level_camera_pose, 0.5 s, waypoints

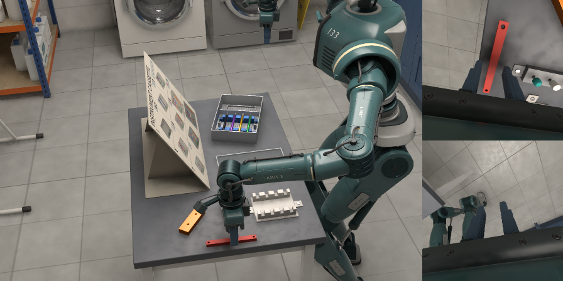R 161 1017 1970, 1 100 0, 18 0 98, 26. L 0 1122 1059, 0 100 -1, -12 1 99, 36. Base. Camera 1968, -3 60 80, 100 5 0
R540754742501600500518500598026 L500781515500600499488501599036 B500500500

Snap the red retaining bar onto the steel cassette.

L500784515500600499488501599036
